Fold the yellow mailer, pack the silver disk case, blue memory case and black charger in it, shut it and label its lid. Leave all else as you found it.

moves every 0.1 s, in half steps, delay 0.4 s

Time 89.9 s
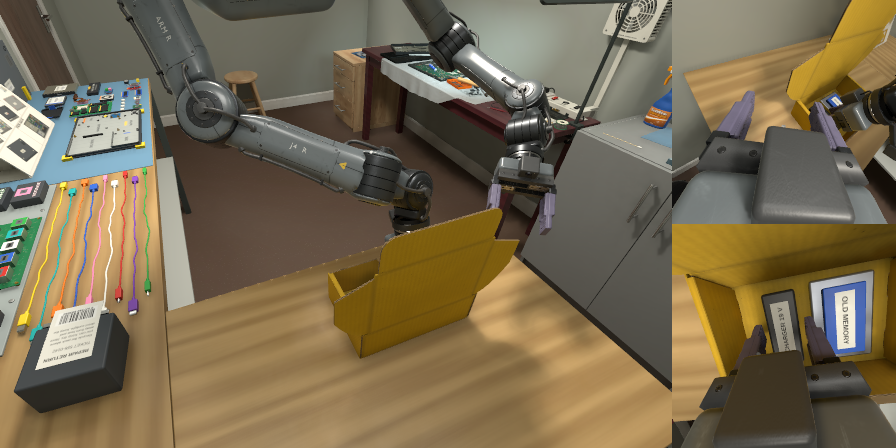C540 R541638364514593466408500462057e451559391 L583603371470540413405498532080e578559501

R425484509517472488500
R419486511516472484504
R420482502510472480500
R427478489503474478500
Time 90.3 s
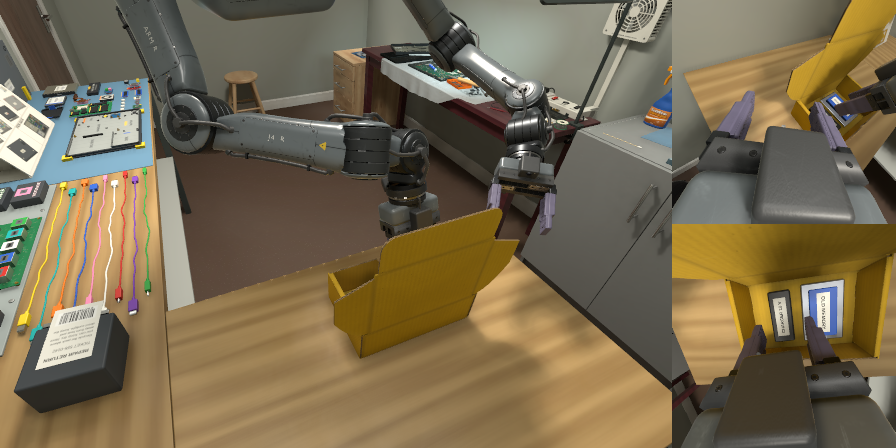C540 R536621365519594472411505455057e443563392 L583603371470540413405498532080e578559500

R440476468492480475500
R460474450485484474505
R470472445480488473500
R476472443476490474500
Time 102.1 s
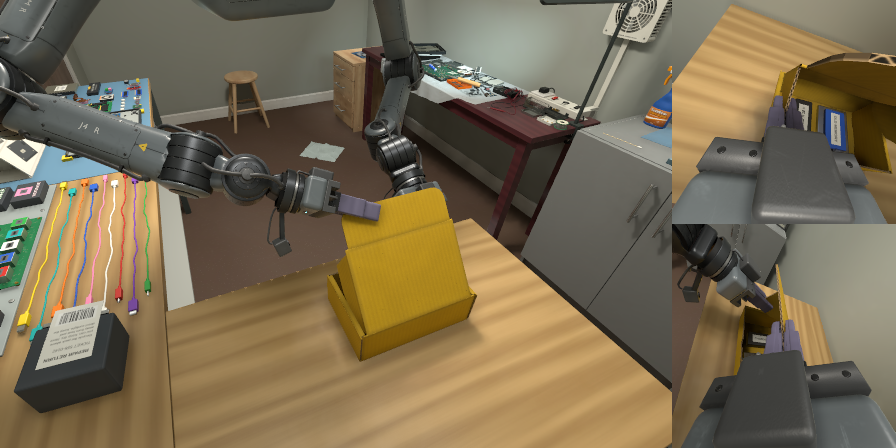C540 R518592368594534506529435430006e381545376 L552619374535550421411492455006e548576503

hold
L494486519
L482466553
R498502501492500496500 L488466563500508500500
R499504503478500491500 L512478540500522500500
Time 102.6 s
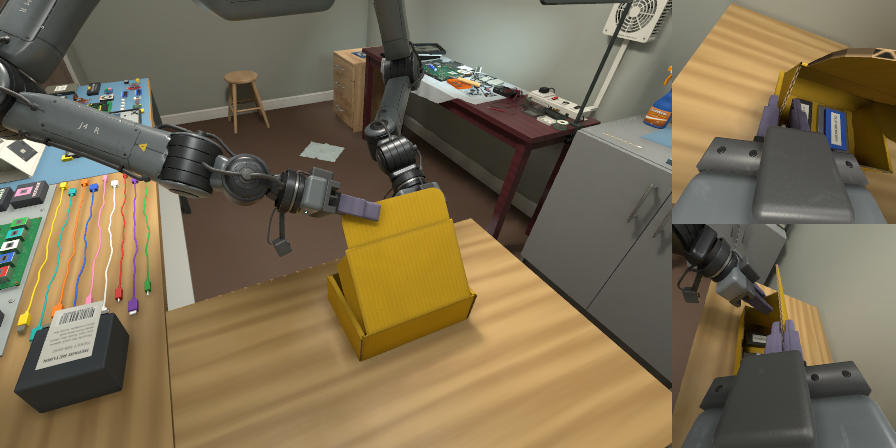C540 R518592368594534506529435430006e381545376 L552620374535550421411492455018e548576503

R499504503470502487500 L532484521500532500500
R500504500468502486500 L537488517500536500500e593442536
R500504500466500486500 L536490517500536500500
R501504502465500484500 L535488516499536498500
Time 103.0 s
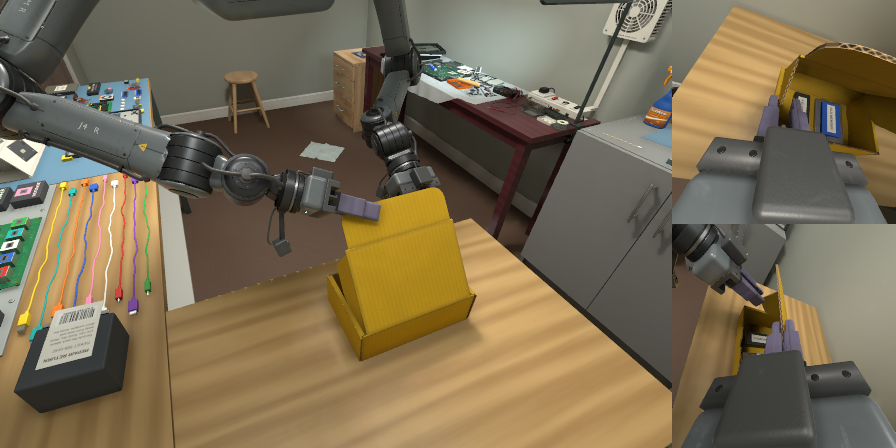C540 R518592368594533506528432432006e381546376 L550614383533550420410492458018e550574512

R501504502466500482500 L531486510499536498500
R500504500466500482500 L530488507499536496500
R502504499466500482500 L524486496501536496496
R502506499466500482500 L515482482500536494500
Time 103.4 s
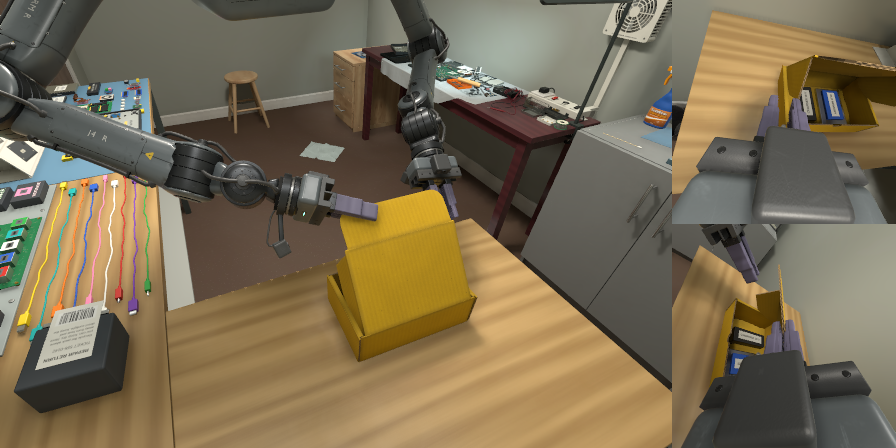C540 R518593368597525497520414453007e380549380 L558611388510549414401493485018e572559521

R501506497468500481500 L510480467497534492500
R501506497468498481500 L505478458499534490500
R503508497466498482500 L503476453501532489500
R504508494466500482500 L501474449500532487500
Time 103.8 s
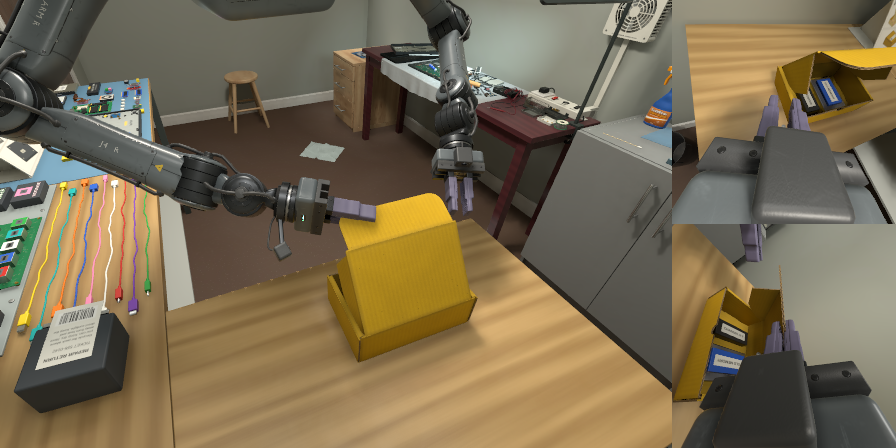C540 R517595369599514493512404474007e380552383 L563608388490549414401496509018e581552521

R503508497466500482500 L501474447499532485496
R502508495466500482500 L502476444501532485500
R502508495467500484500 L503476442502530482500
R503510497467500484500 L501476442503528478500
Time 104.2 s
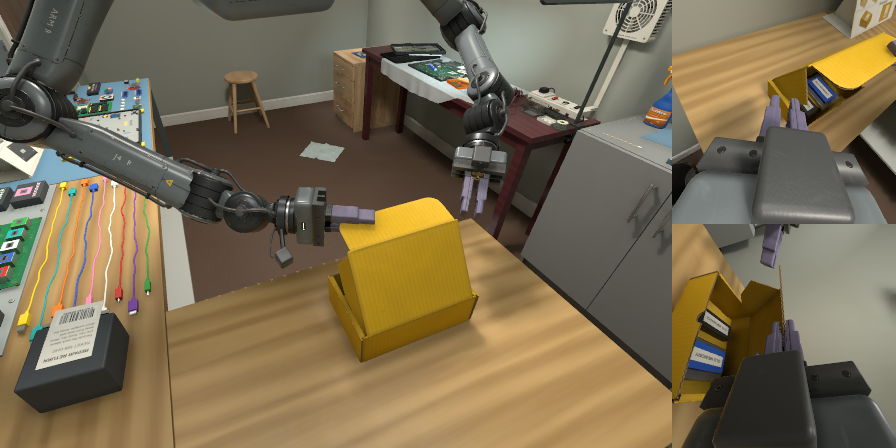C540 R518597368600501492501400499007e383556385 L565603380471550418406503535014e586549510

R502512495466500482500 L493484448507524477500
R502512495466500482500 L484492453509522476500
R503510497467500484500 L471500459510522473503
R502510495467500484500 L460510465512518473500
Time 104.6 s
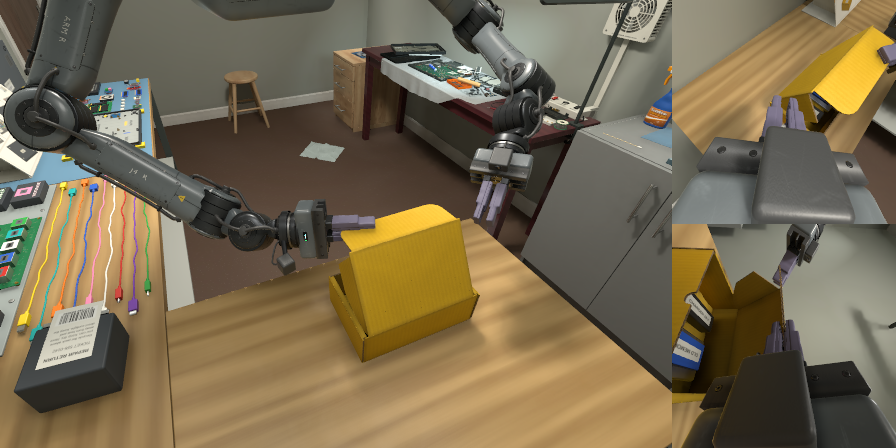C540 R518599367599489494491403525007e388559387 L565598368459554427418514556010e590546492

R502510493467500484500 L452516470514516472497
R504512492467500484500 L447520476516514471500
R502508495475500488500 L445522476516512471500
R501504497489502491500 L448522478518512473500
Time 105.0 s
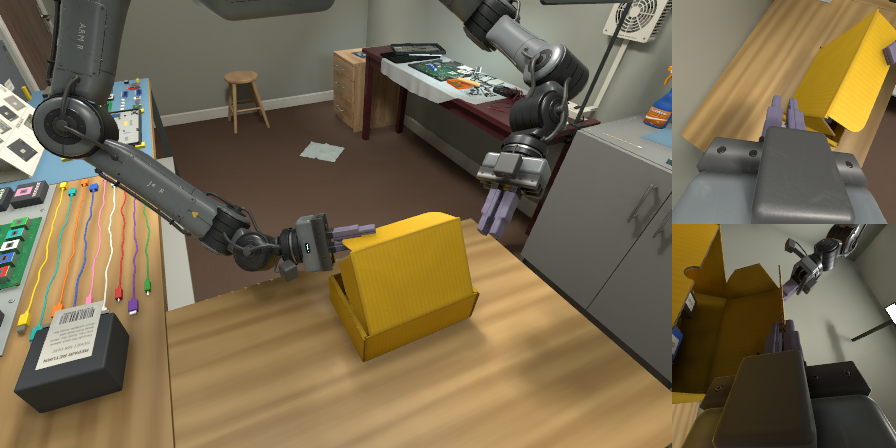C540 R519602366597477498481415548007e396563389 L561596357458566438434524571010e589540474

L449522480521510474500
R500498500499500498500 L449520480521510474500
L452524491519508476497
L455532511517506482500
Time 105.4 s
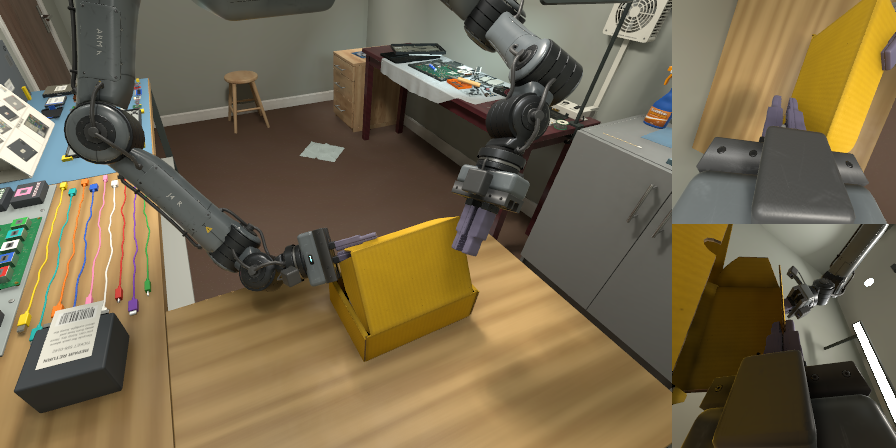C540 R519605365594468506472431567007e406567391 L549601350469582453450528582005e581536454

R500496500506500498500 L469530519511502488500
R499494504516500503500 L487514511504500494500
R499494504522500507506
R499494503523500507500 L500500500
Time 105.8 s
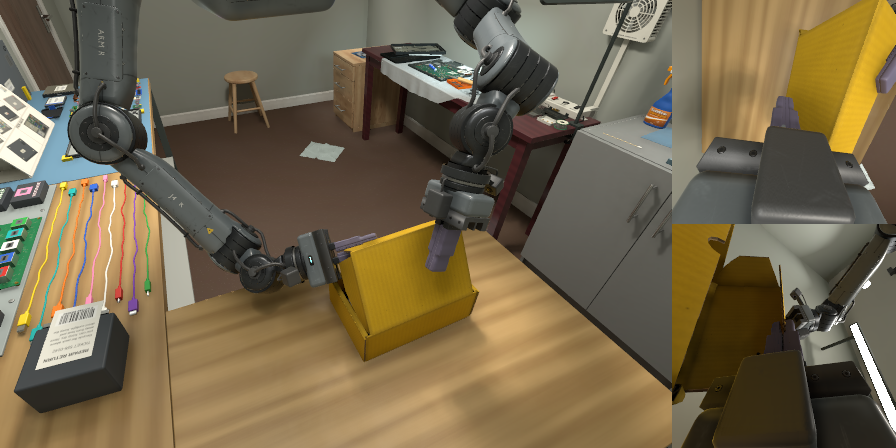C540 R519605365594468505473431567007e406567391 L539605347481592466460525588000e572532441

R497494503525500506512
R498494505526500508500
R478498503523500507500
R445504506519500506500
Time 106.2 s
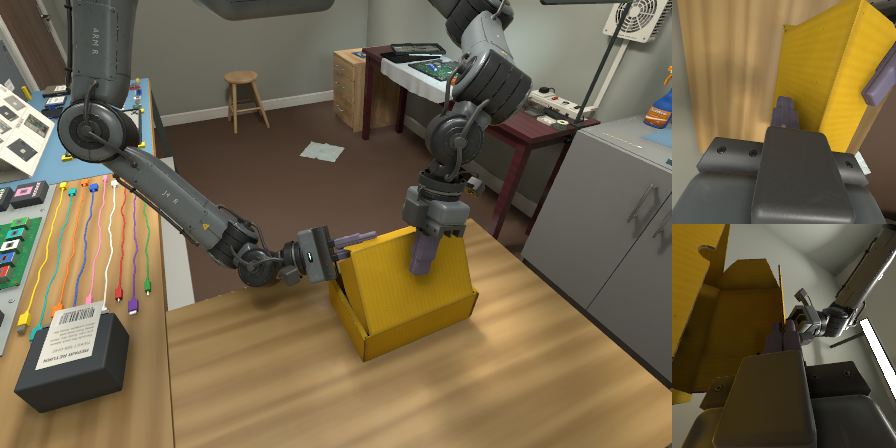C540 R519604365596472501477422558006e400565390 L535609350486595471463522590000e569533439

R420508506517500507500e432476500
R411508505515500507500e431470502
R427510523516502499495e451490523 L499504503493500498500
R457514555519504483500 L497514510480500492500
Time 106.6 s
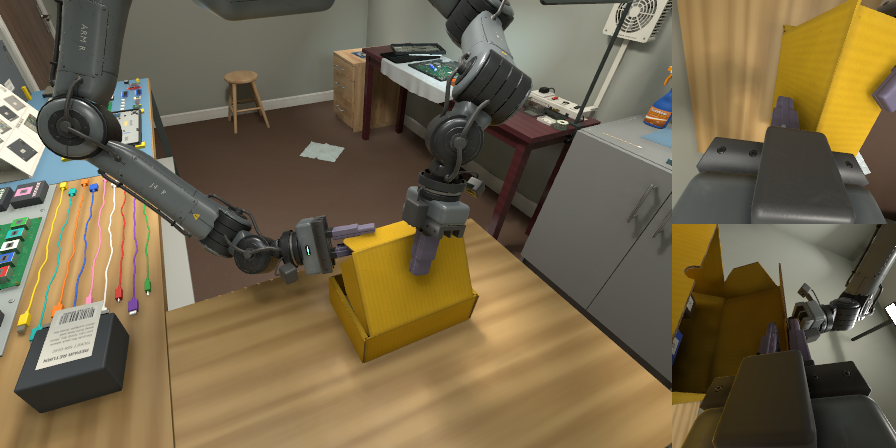C540 R516603366598479497482411542019e391562390 L535609350486595471463522590000e569533439

R487520580524506479492 L494524521478500491500
R503520588528508488500 L495530523485500494500
R521512569526506502492 L497532516492500496500
R543506545523504518496 L496536514e505510513
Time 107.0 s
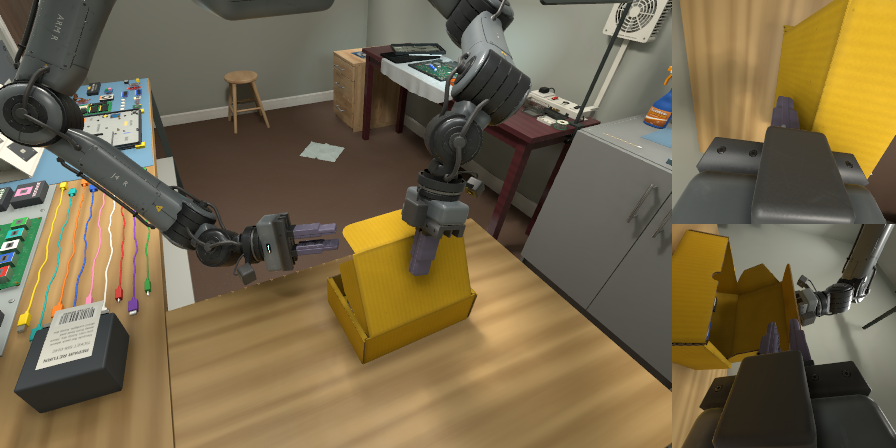C540 R500604368598482494485407532018e381559392 L534609349487594469463525590000e570534440

R556502527518502528500 L498530511
R556500521515502531500
R551500519514502533496 L501508502
R546502518514502535497
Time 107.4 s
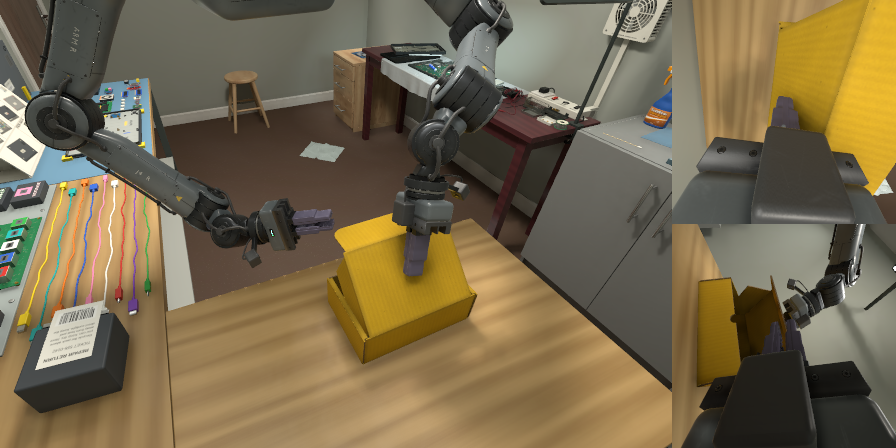C540 R500608386596476485479403514010e381566404 L533614353491590457464537586000e574539448

R532502512509502526500
R513500506504500511500
hold
hold
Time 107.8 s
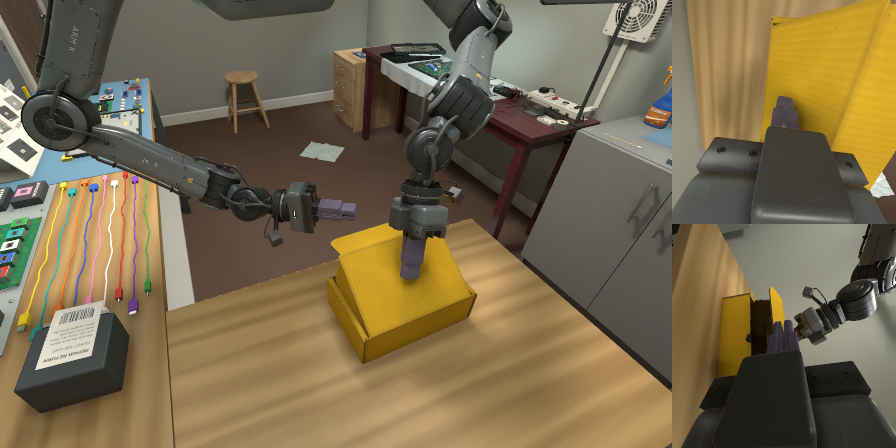C540 R512609391598501481501400502003e381564401 L533617355491590457464537586000e574540449

hold
R502512487501498502500
R502524474499494503500
R505522473
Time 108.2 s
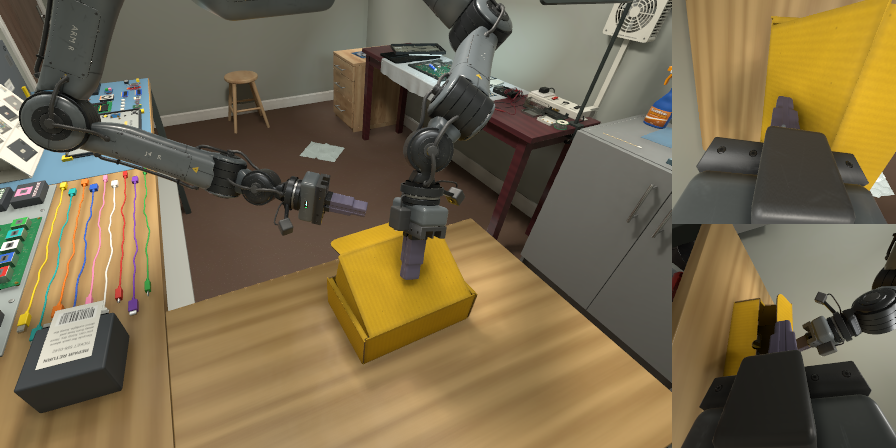C540 R516609392597513481513401497000e382564399 L533617354491590457464537586000e574540449

R509518476500498500500
R511522482
R508528480
R509530478
